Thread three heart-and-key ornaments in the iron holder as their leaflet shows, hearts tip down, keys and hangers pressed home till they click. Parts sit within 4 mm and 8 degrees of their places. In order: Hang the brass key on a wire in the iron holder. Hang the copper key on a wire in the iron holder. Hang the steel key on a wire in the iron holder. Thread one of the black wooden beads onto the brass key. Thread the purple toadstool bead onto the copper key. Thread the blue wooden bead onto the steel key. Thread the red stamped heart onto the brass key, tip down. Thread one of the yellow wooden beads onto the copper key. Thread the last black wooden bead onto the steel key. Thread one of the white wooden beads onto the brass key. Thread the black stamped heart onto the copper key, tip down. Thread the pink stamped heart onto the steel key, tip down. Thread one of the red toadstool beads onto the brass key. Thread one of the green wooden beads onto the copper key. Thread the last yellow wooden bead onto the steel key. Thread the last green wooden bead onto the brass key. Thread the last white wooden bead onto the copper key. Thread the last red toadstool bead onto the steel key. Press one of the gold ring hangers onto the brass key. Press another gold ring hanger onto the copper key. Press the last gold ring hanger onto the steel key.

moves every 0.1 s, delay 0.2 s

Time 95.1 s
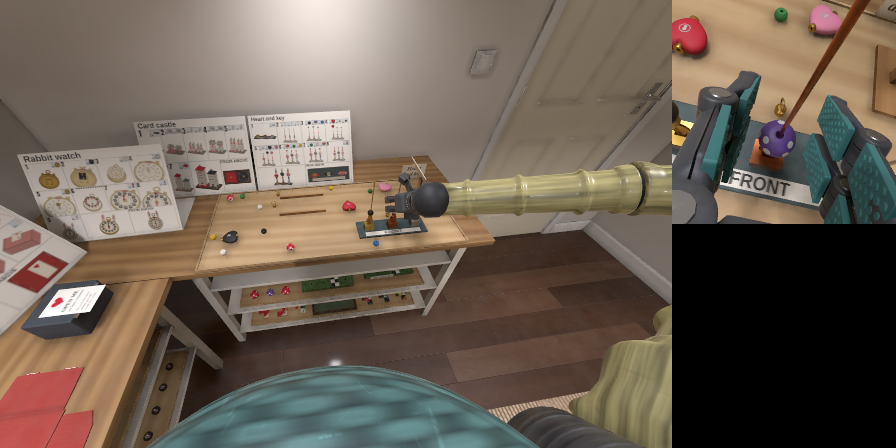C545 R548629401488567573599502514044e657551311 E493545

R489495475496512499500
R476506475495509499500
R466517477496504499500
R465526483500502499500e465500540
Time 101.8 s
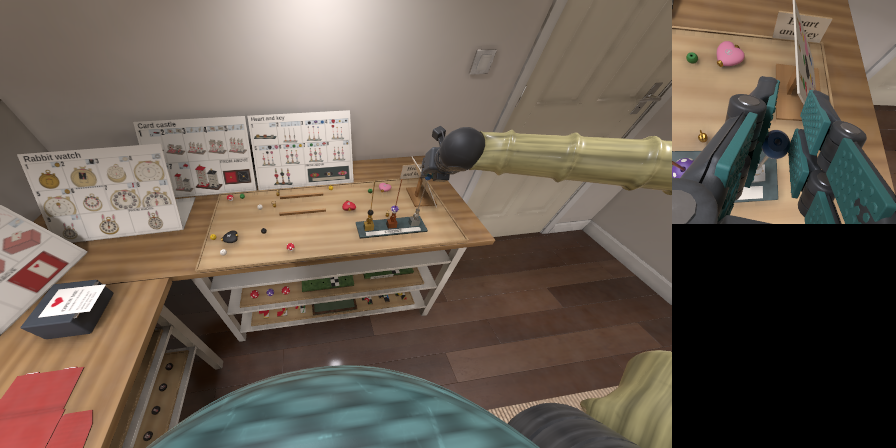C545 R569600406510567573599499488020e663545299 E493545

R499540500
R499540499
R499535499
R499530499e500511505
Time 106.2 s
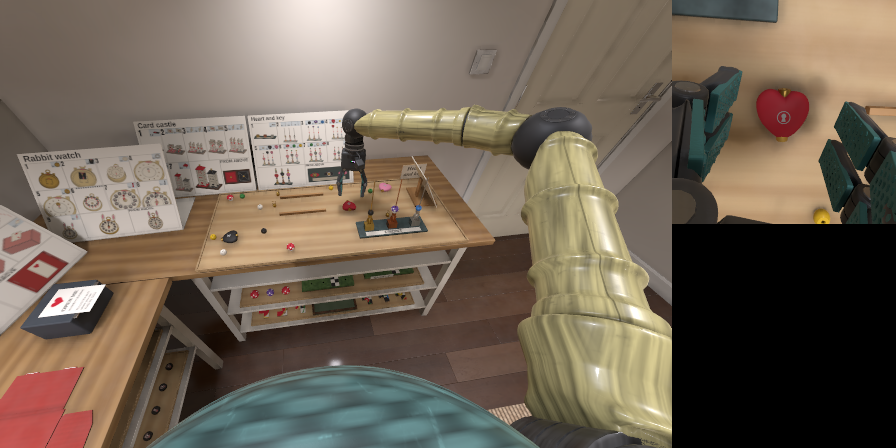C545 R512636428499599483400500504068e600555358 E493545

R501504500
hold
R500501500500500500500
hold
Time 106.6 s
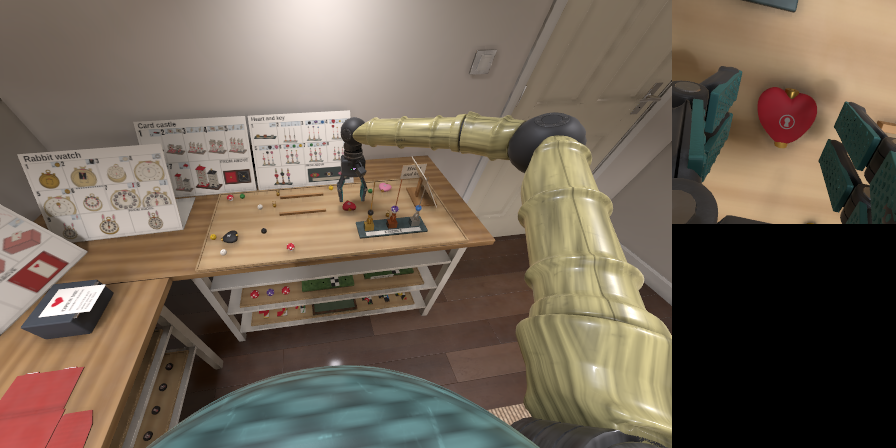C545 R512640428501599486400500494068e600557359 E493545

hold
R498506500500498500500
R495512500501495500500
R495521500501494500500
R497527500500495500500
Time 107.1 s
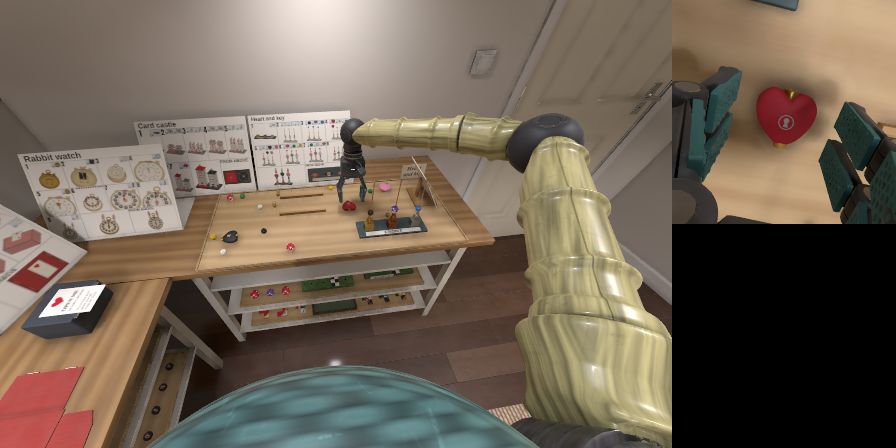C545 R511642428501599486400500491068e599558359 E493545

R499525500500497500500
R500517500
R500508500
hold
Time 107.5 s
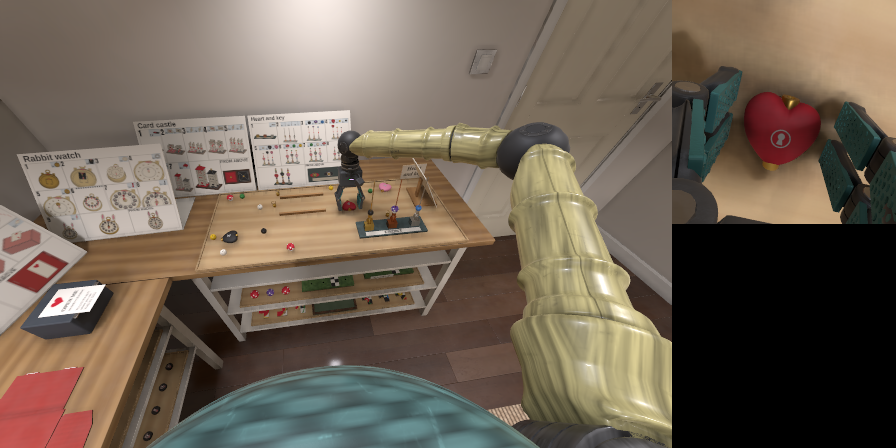C545 R510652428502599486401500485068e597562360 E493545

hold
R499501500500500500479
hold
hold
hold
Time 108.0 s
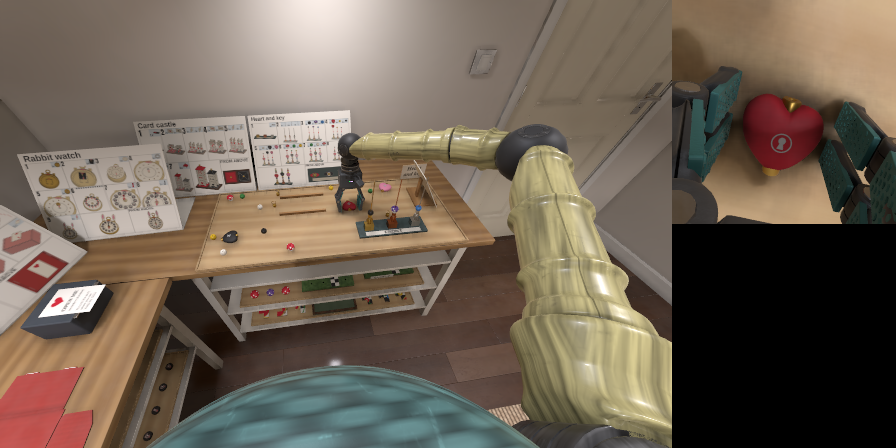C545 R510653428502599486401500485067e597563360 E493545

R500498499
R500492500500500500493
R500486500500503500504
R499483500500511500500
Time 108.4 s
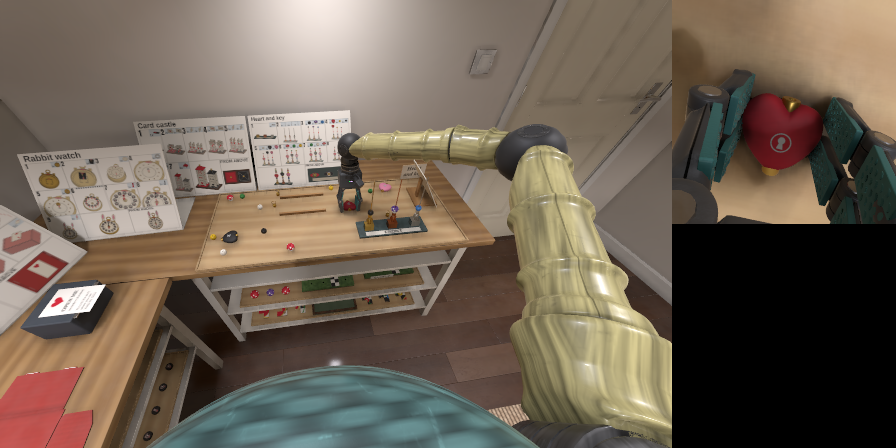C545 R510652428502599486401500485052e597563360 E493545

R499481498499520500500
R498479496497531500500
R496476494496540501500
R493475492496543502500
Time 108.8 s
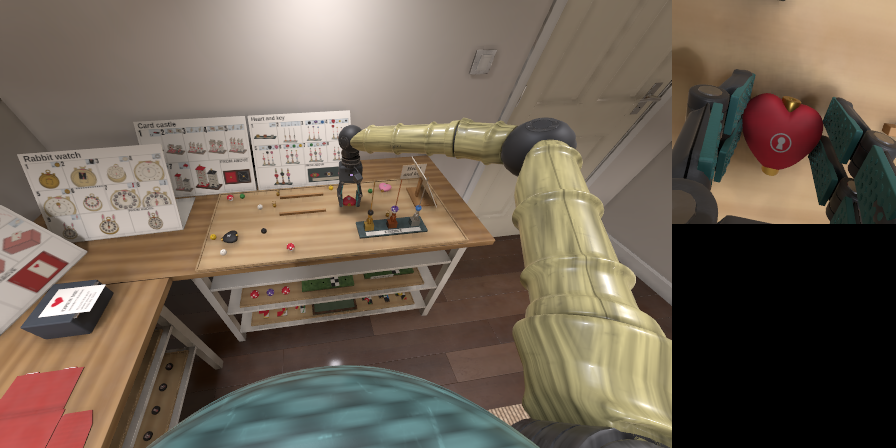C545 R510645428500599486400500502052e598559359 E493545

R492475491496543503500
R491475489495543504500
R490475488495543505500
R490474487496542506500
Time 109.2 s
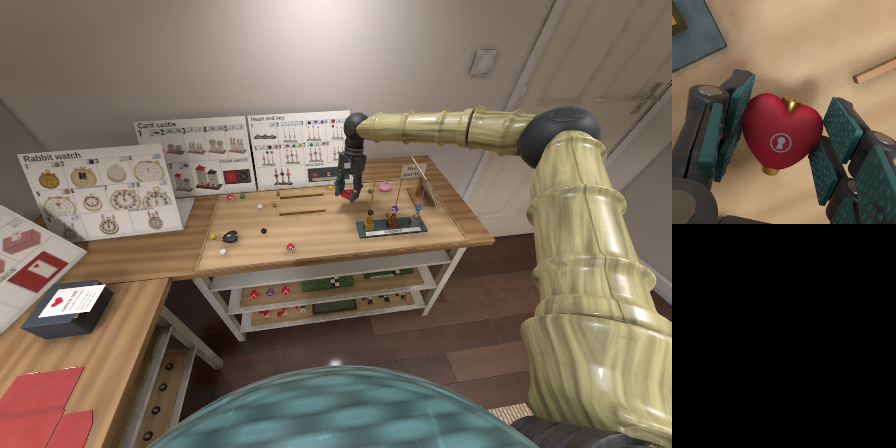C545 R507634425488598485420499560052e603553356 E493545

R490473486497542508500
R489473485498541509500
R490473485499539510500
R491473484500538511500
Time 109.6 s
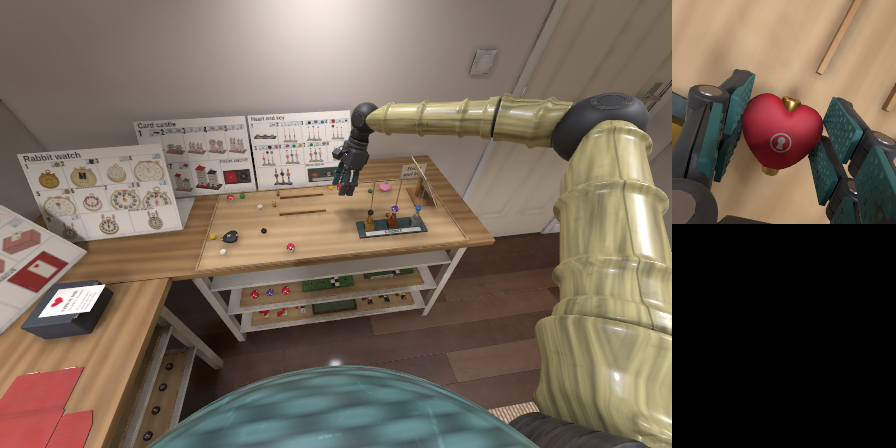C545 R503622419471595493473499596052e613545350 E493545

R492474484502535512500
R495477485503531511500
R497479486504528510500
R499481487506525510500
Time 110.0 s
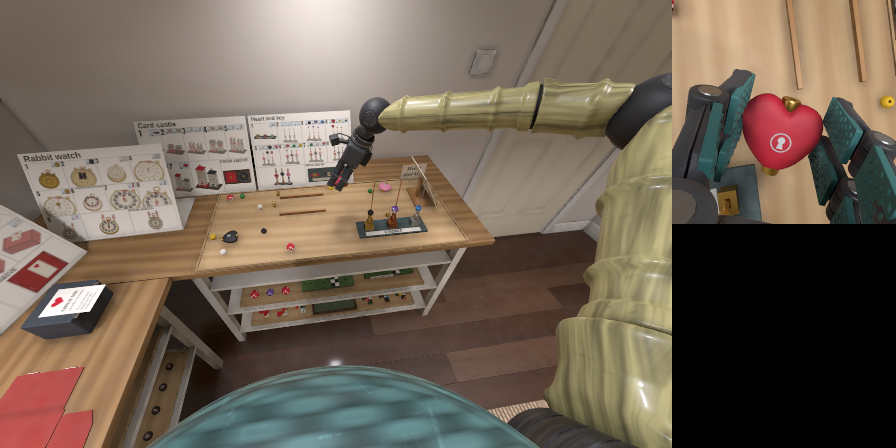C545 R499611412458590514530499595052e622535340 E493545

R502482488507523509500
R504483488507521509500e511483481
R508485488509520509500e518498484
R513487488511519510500e523509485
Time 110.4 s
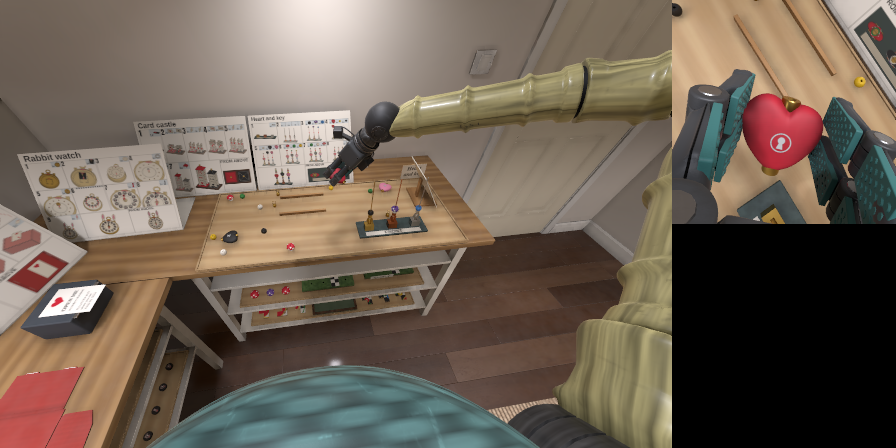C545 R499602407455581539565499576052e627522331 E493545

R516487488513518511500e526518486
R520490489516517510500e528528488
R524492491518516510500
R529495493521514510500
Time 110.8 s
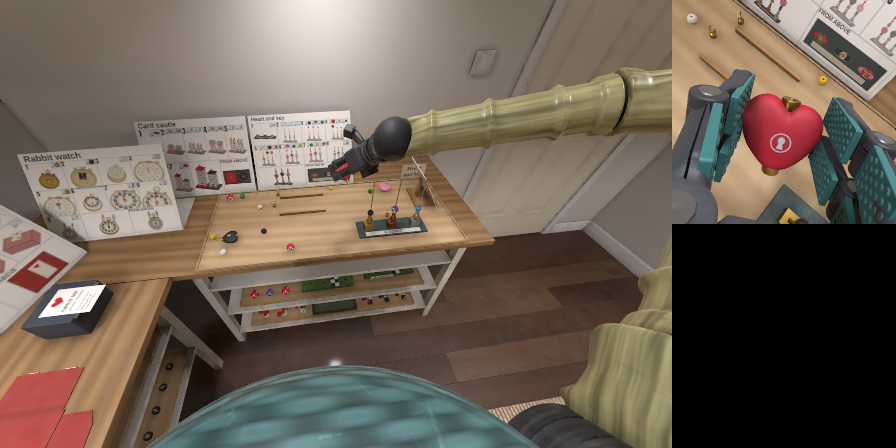C545 R504595401459566563584500555052e636526324 E493545

R532497494523513509500
R531499495525513509500
R528502497527513508500
R522503499526512506500
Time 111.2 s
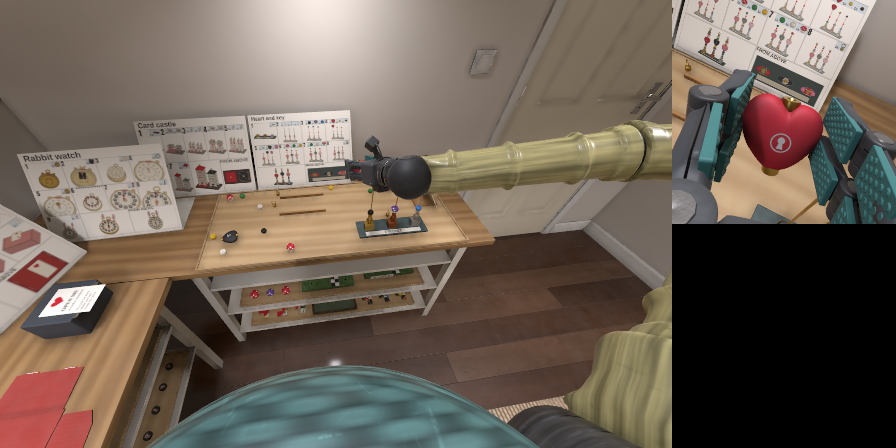C545 R516592397467537587593499536052e648542319 E493545

R515504500523511505500
R508504501518509504500
R503504501512506502500
R501503501507503500500
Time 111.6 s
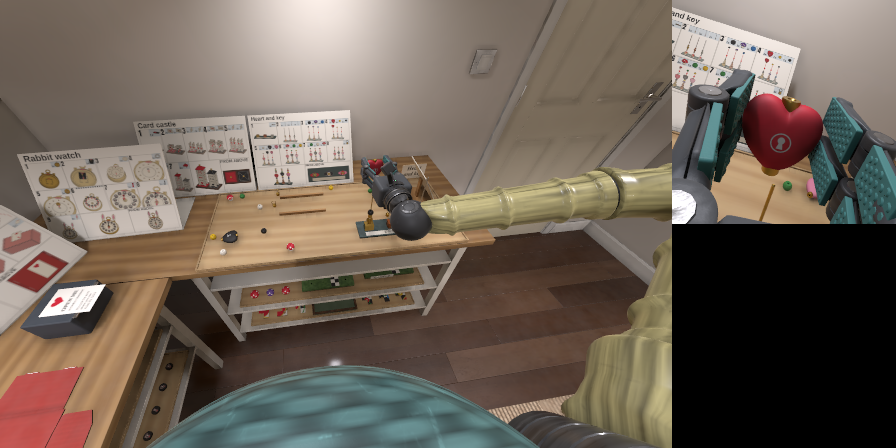C545 R526591396481500598598500519052e651557322 E493545

hold
hold
hold
hold
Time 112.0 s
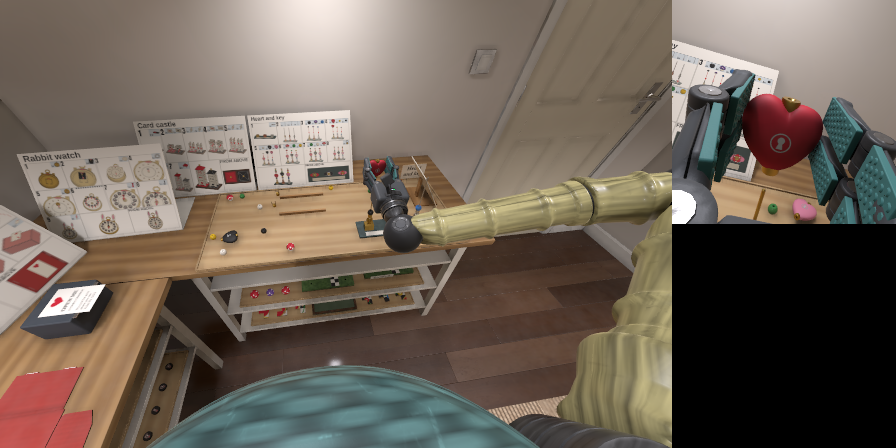C545 R527592397486488598599500514052e648561325 E493545

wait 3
R500506501
R500511501499500500500
R500512501
R500510500
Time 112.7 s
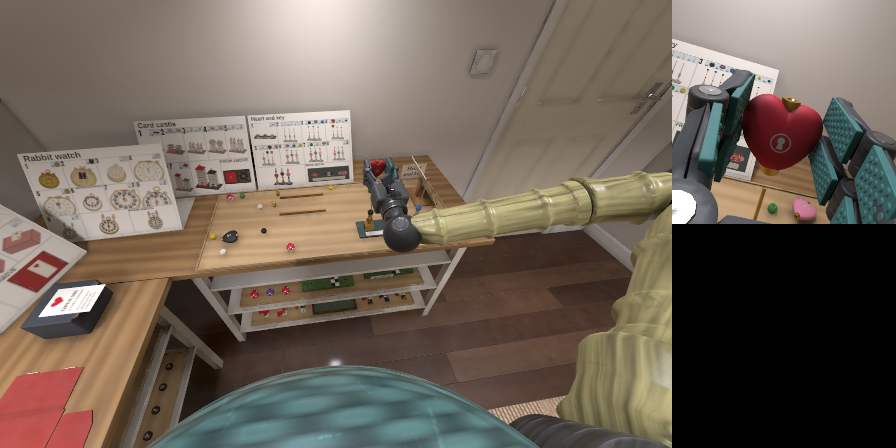C545 R527593397486488598599500514052e648561326 E493545

R499509499
R499508500
R500506500
hold
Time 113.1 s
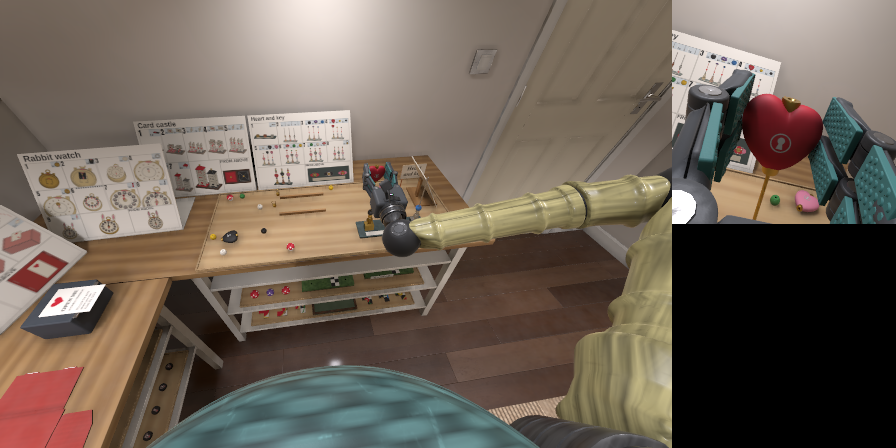C545 R527597397486489598599500514052e647563327 E493545

hold
hold
R499508500
R499517500
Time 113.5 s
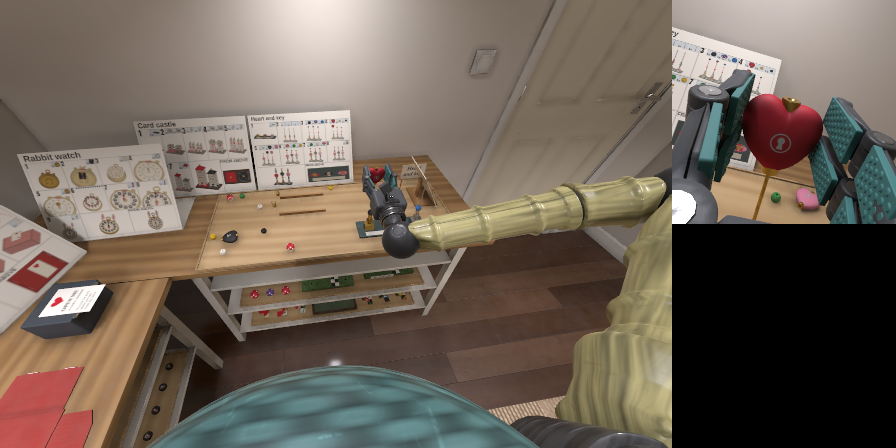C545 R527598397486489598599500514052e647564327 E493545

R500530500
R500540499
R500541499
R499537500
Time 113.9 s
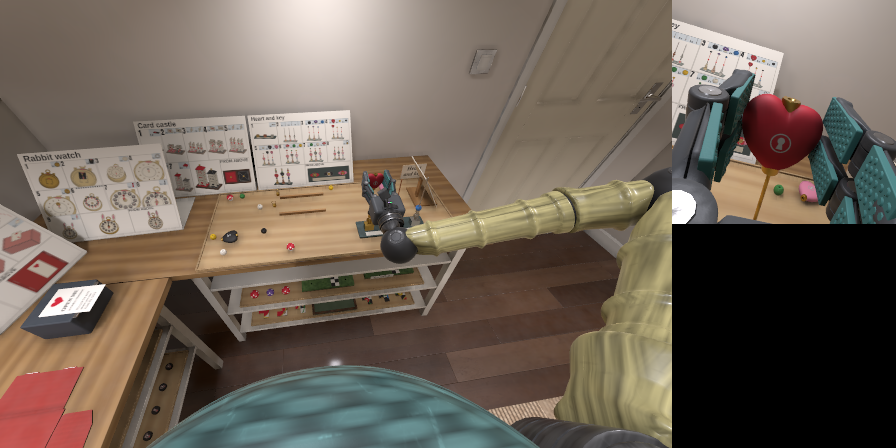C545 R527605397486489598599500514052e646567329 E493545

R499530499
R500524499
R500516499
R499510499500500500510
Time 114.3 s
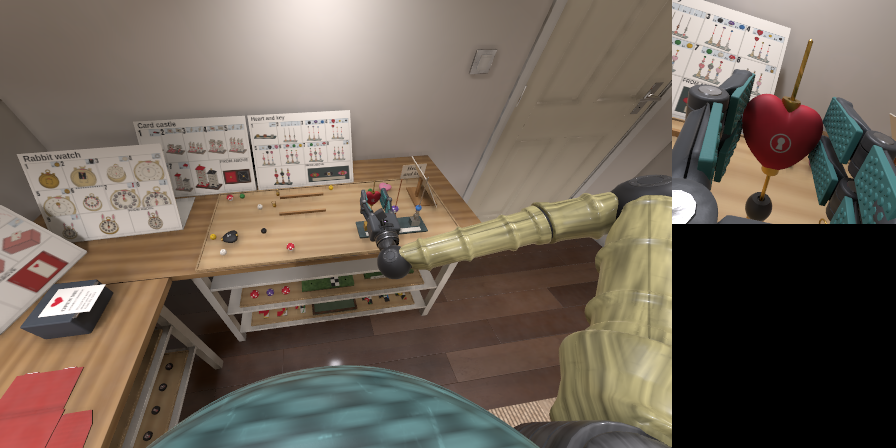C545 R527621397486488598599500514052e642575333 E493545

R499505499
hold
hold
hold
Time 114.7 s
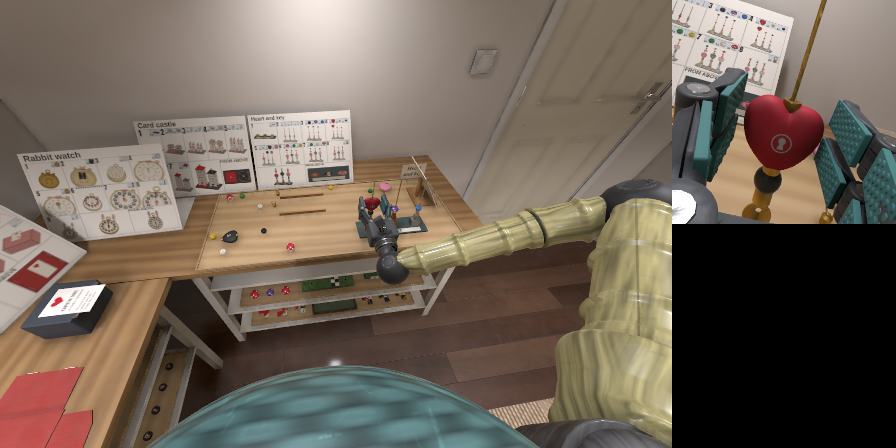C545 R527626397486488598599500514062e641577334 E493545

R500501500
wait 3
R500499494
R501497487
R501496480
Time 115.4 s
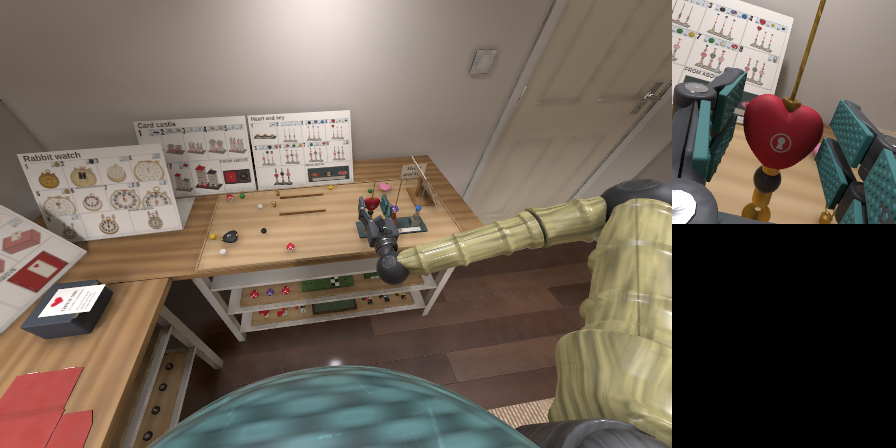C545 R527626397486489598599500514062e641577334 E493545

R498496477
R485498481498501499500
R469501489495502499500
R454503503490502499500
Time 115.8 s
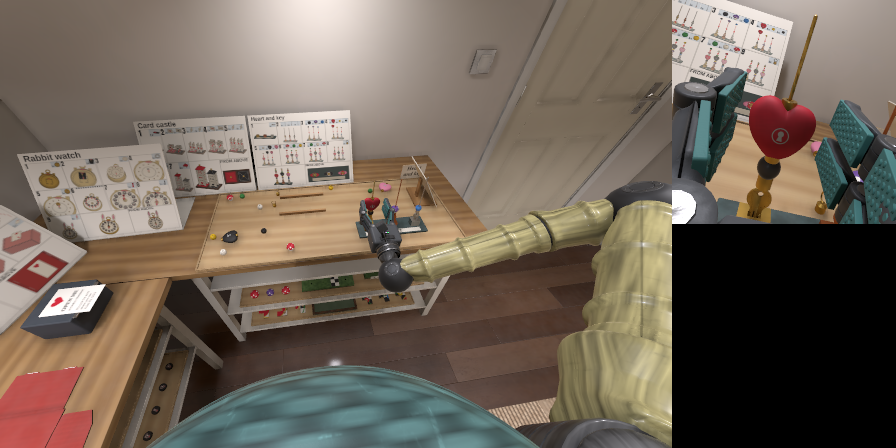C545 R527624389486489598599500514062e643578332 E493545

R447504516485503499476
R451503529481503498500
R458503539478502497500
R467503548475501498500
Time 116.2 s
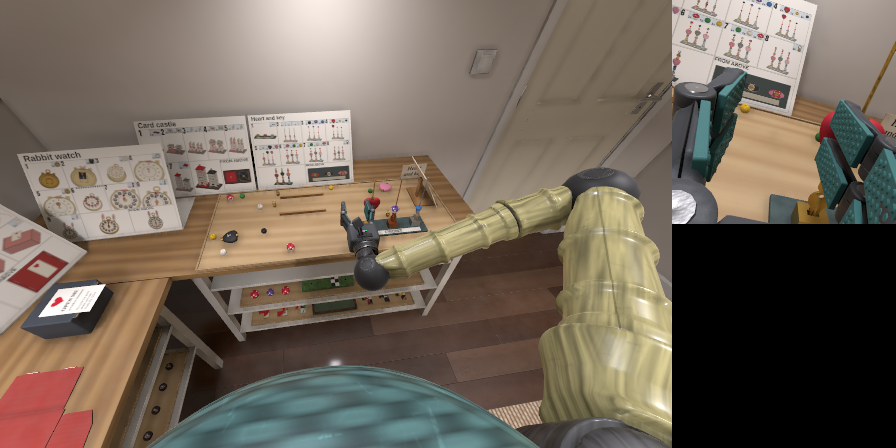C545 R510624390489503599599500511061e626577346 E493545

R475504553474501498500
R482505556474500498500
R487506557475499499500e488483505
R492507558476499499500
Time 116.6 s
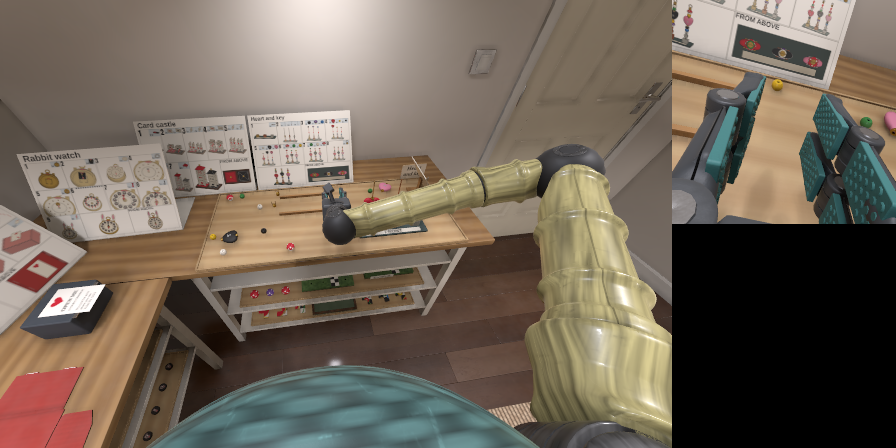C545 R494626410493537593600499508038e613569354 E493545

R497511559477498499500
R498513558479498499500
R501515557480498498500e473500511
R502516552482497498500
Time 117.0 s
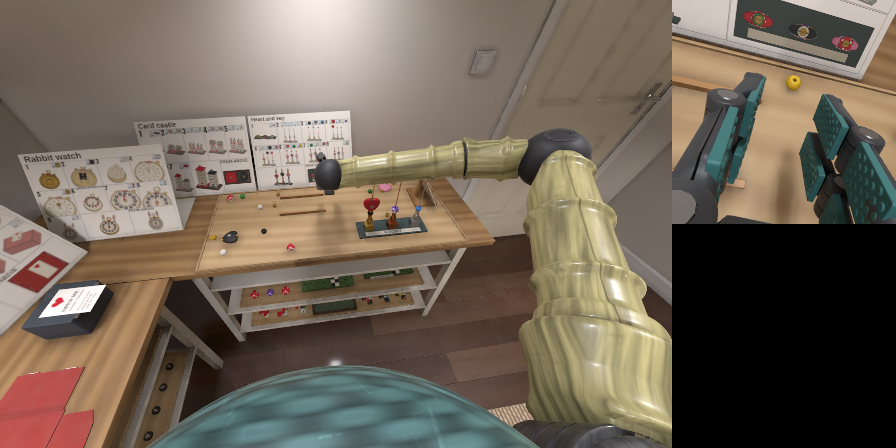C545 R490631438494571570600499509038e602563359 E493545

R503517544485497499500
R503514530490498499500
R503509517494499499500
R503505508
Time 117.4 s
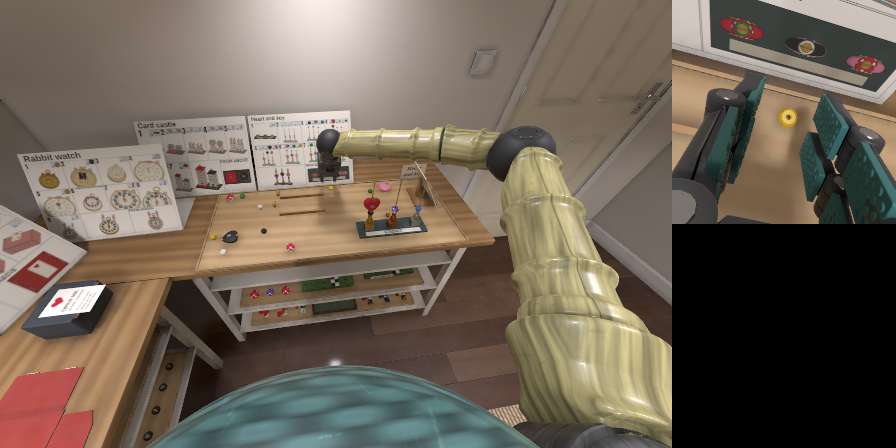C545 R489636457494585552599500513038e592565362 E493545

R501503503500500500500
hold
hold
hold
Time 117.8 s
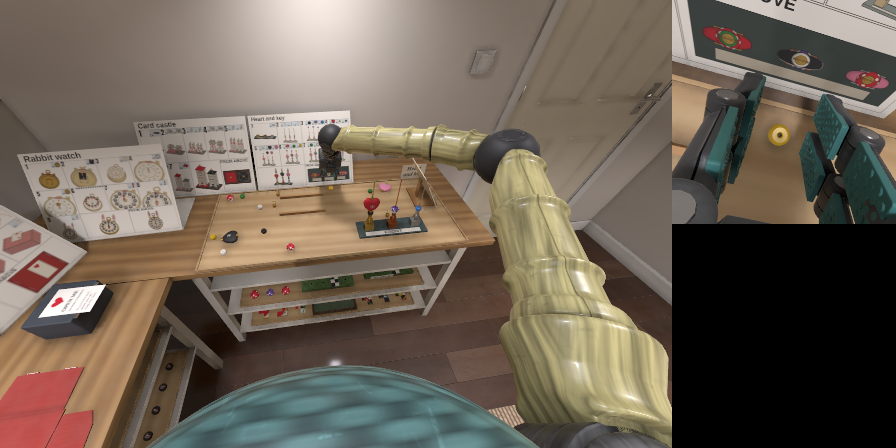C545 R490639462494588546599500514038e588567364 E493545

R501500500
R501500500
R502499500
hold
hold
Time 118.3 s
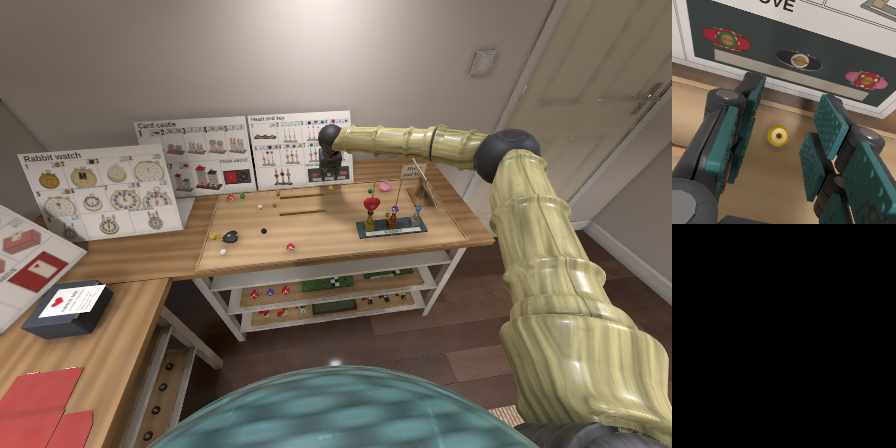C545 R490639462494588547599500514038e588567364 E493545

hold
R500508502
R502515504
R502524504
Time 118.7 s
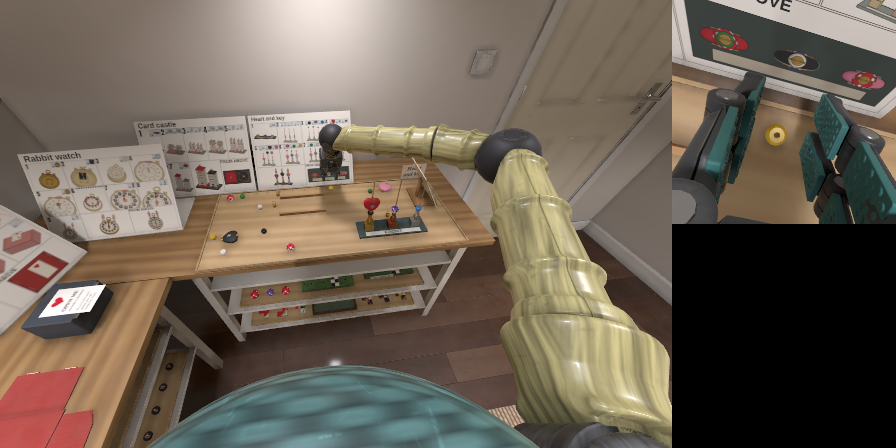C545 R490638462494588547599500514038e589567364 E493545

R501528502
R500524500500500500500
R500515500
R500506500
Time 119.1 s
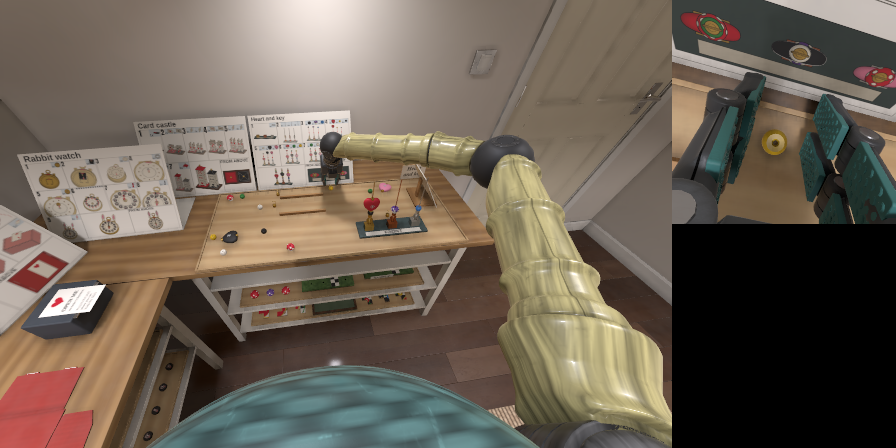C545 R491647463494588547599500514038e587571364 E493545

hold
hold
hold
R500501500
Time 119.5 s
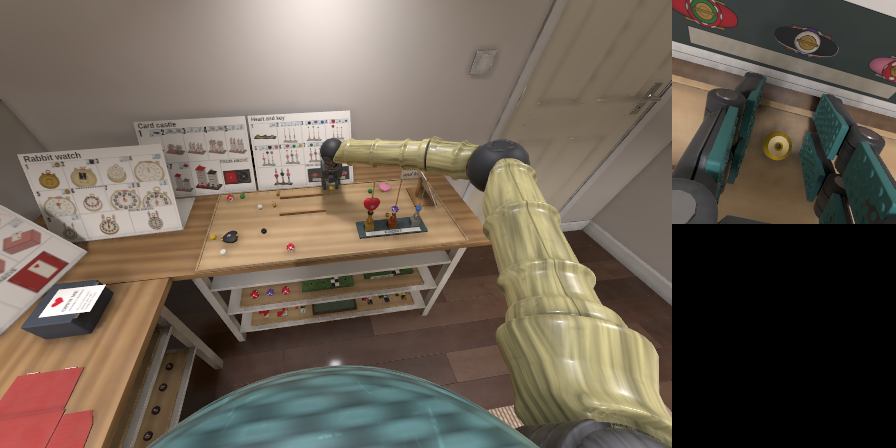C545 R491651463494588546599500514038e587573364 E493545

R499501500
hold
R499501499
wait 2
R500501500500500500477
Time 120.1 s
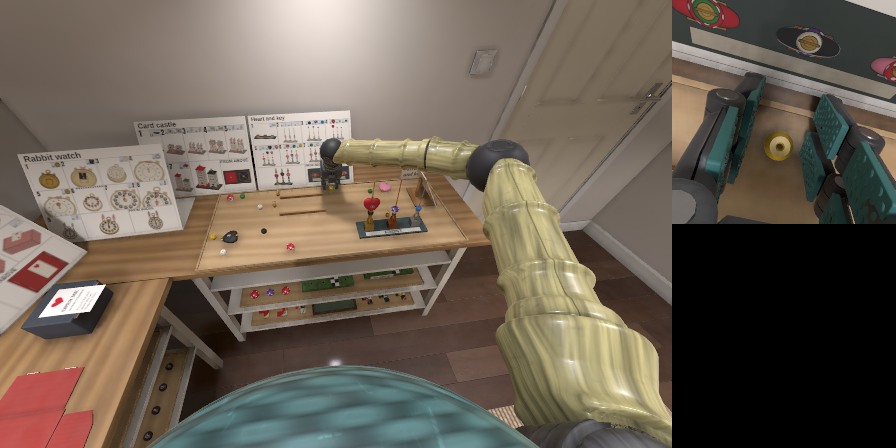C545 R491651463494588546599500514038e587573364 E493545

hold
hold
hold
R500500500
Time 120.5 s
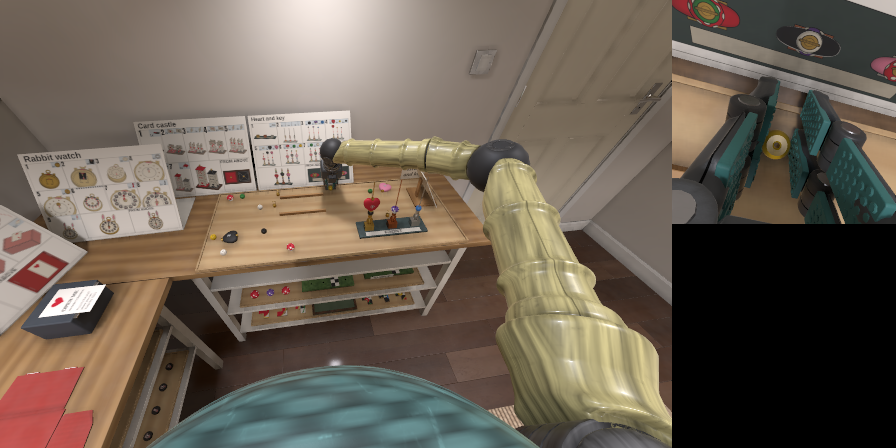C545 R491651463494588546599500514019e587573364 E493545

R500495500500500500494
R500487500
R501474496
R504463490e514483495
R509457481e523478491
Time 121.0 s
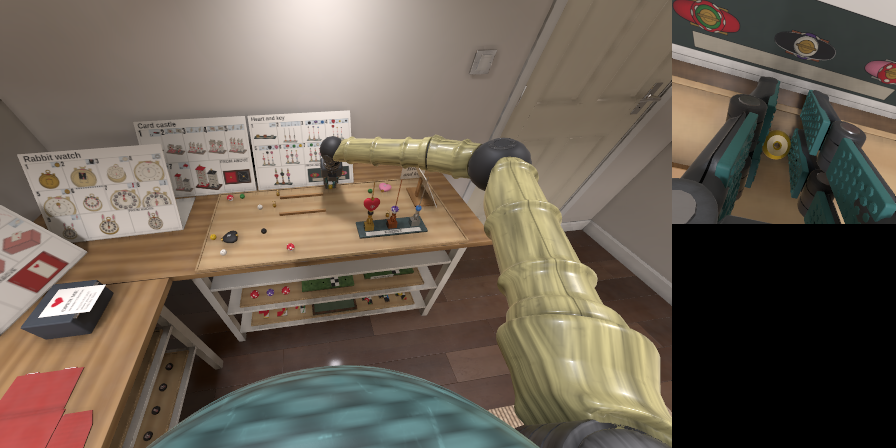C545 R491648463494588547599500514019e587572364 E493545

R513456472
R516456466500500501500
R518459464
R520461463500501500500
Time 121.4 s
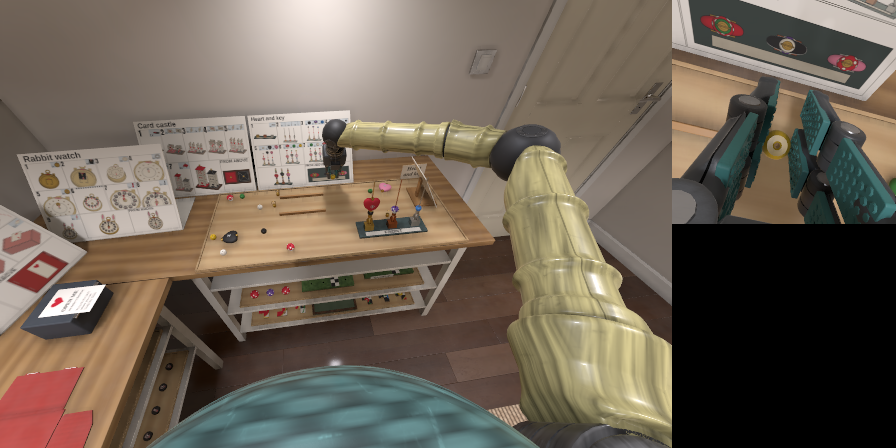C545 R494630455494588547599500514019e596562360 E493545

R521462462
R523463462
R525464462e533483477
R528467462e535488475
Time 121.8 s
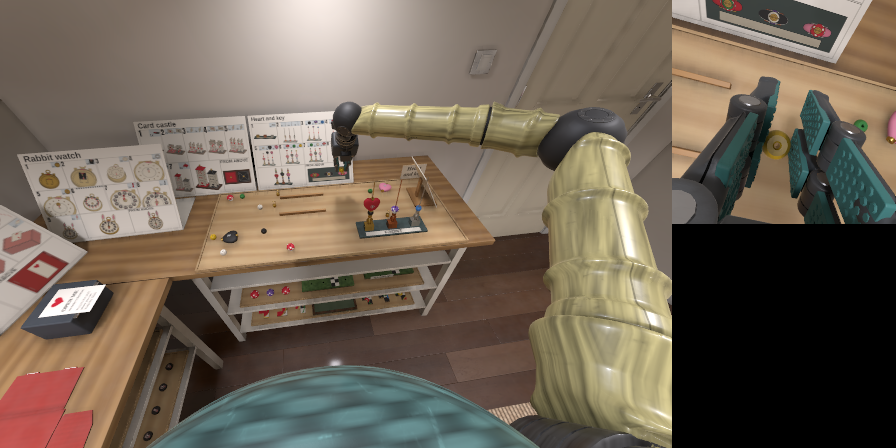C545 R504610437493587549599500513019e615550349 E493545

R531471461
R535476461
R539481462
R543489463
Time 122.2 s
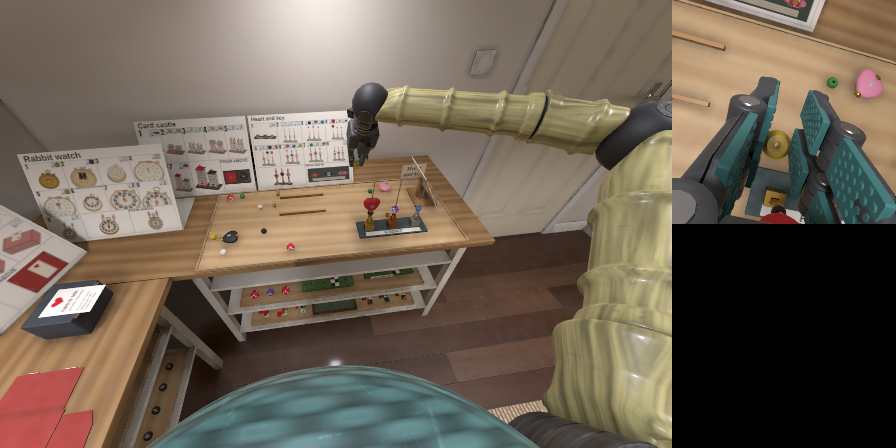C545 R515598422493587548599500513019e627546341 E493545

R545496465
R543504470498499499500
R537509477
R525511486e520512479
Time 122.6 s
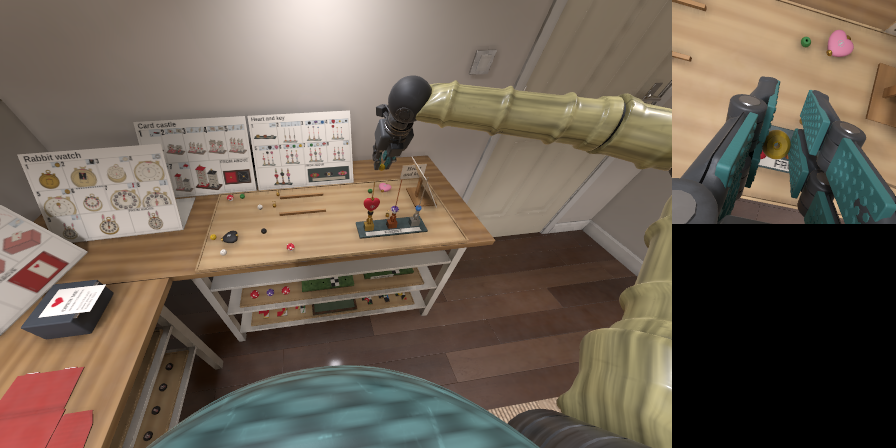C545 R534592406493587548599500513019e645546324 E493545

R514510493498500500500
R506507498
hold
hold
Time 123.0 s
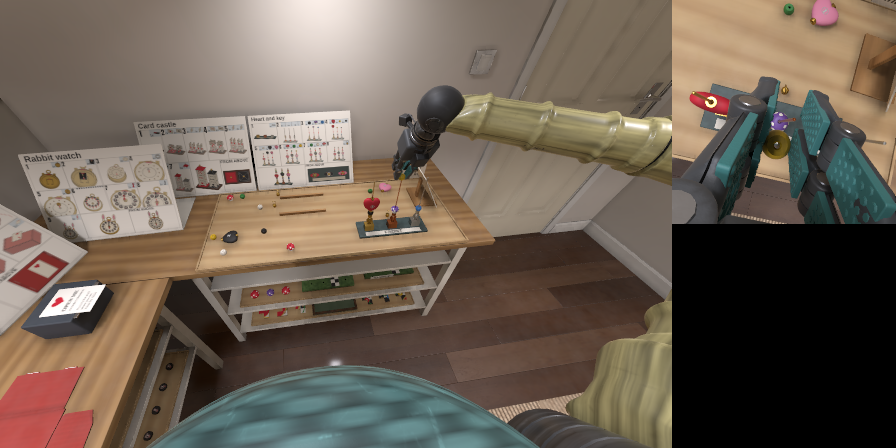C545 R545595399493588547599500514019e655551314 E493545

hold
R501501506
R503501513
R503503515501500499500
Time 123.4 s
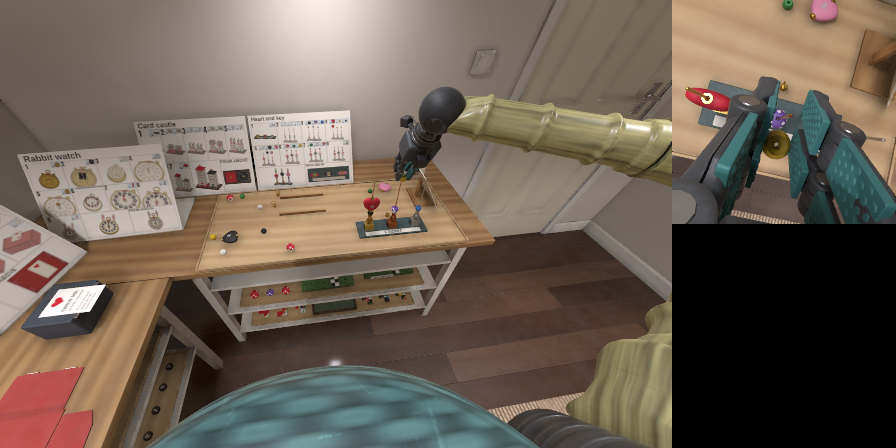C545 R546596399493589546599500514019e655551314 E493545

R502506513
R501507507
R500508502
R500508499
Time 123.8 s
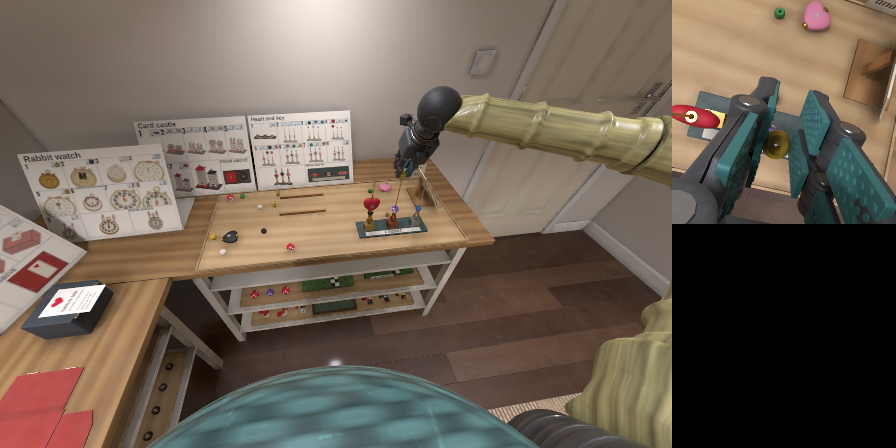C545 R547597405494588546599499514019e654551316 E493545

R500507499
R500505500
hold
hold
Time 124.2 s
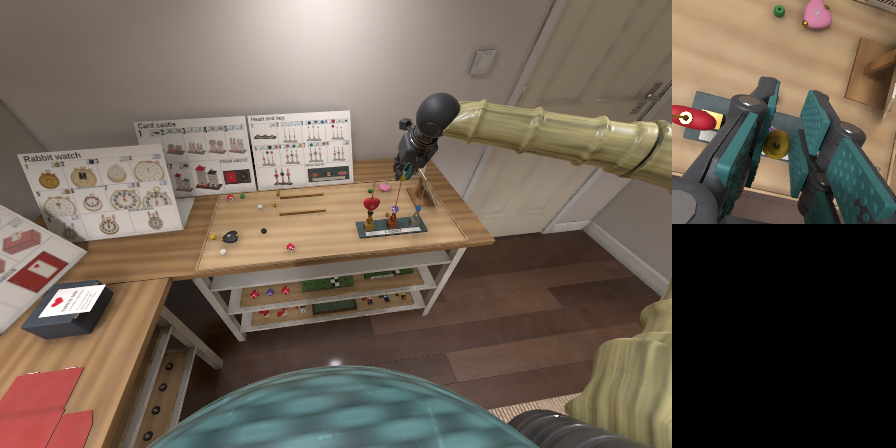C545 R547600405494588547599499514019e654552316 E493545

hold
R499508500
R499517500
R500529499
R500537499e501513502
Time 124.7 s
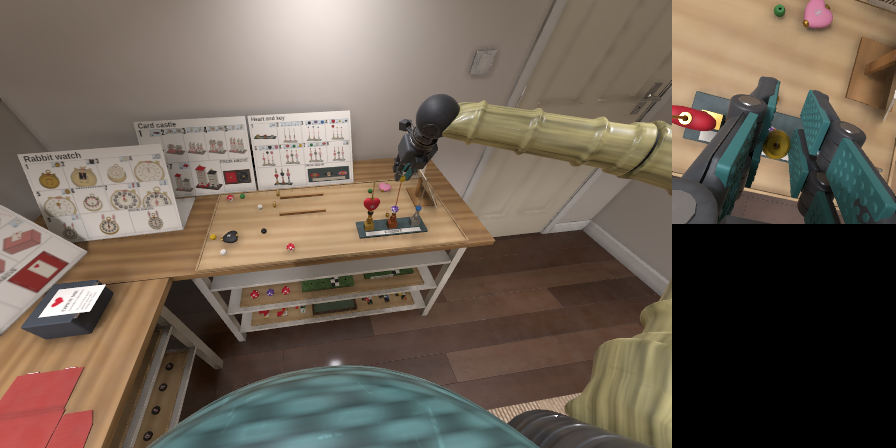C545 R547601405494588547599500514019e654553316 E493545

R499538500e500513503
R500534500e499511503
R500528499e499508502
R500521499e500506501
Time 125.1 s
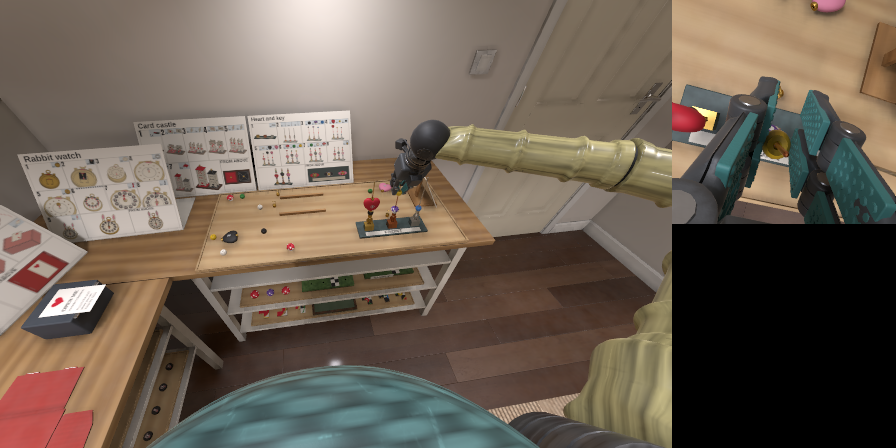C545 R547615405494588547599499513019e654558317 E493545

R499515499e500505501
R499509500500500500519
hold
R500502499
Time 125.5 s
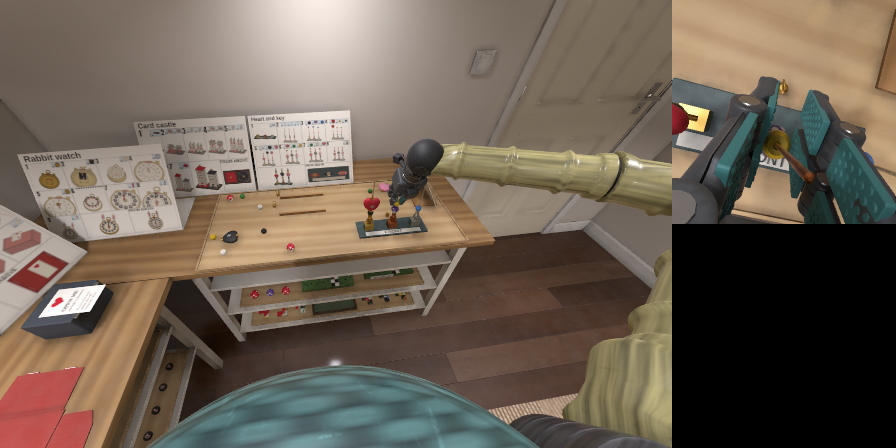C545 R547625405494588547599500514019e654561318 E493545

hold
hold
hold
R500495497
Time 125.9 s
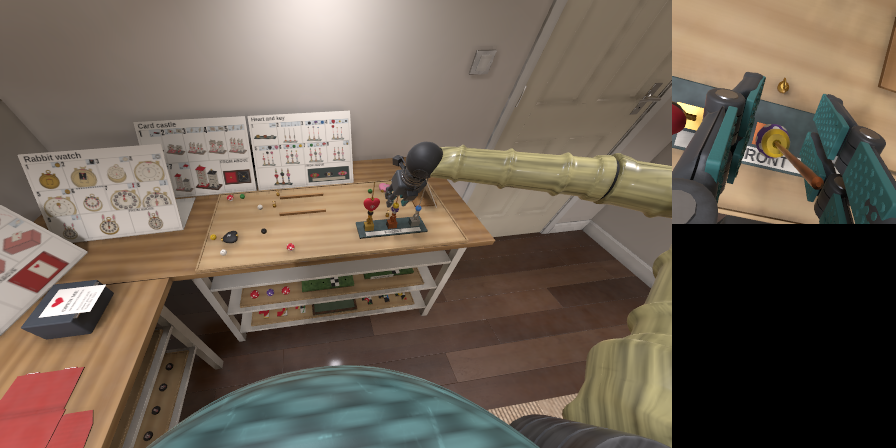C545 R547626405494588547599500513038e654562318 E493545

R500487493
R501475486
R502466479501502500500
R504464470503505500500
